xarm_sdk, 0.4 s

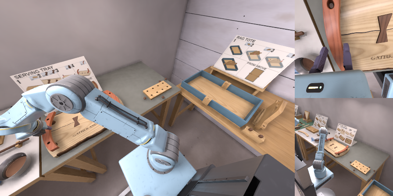R 526 456 85, 37 -1 -93, 0 -100 1, 42. Base. Camera 4 139 616, 54 -39 -75, -58 -81 0
arm.set_servo_cartesian([525.6, 455.9, 84.9, 179.3, -21.5, 0.1])
arm.set_gripper_position(501)
base.move(0.0, 0.0, 0.0)

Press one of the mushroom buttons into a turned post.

arm.set_servo_cartesian([517.4, 387.1, 111.0, 179.2, -20.8, -1.2])
base.move(0.0, 0.2, 0.0)
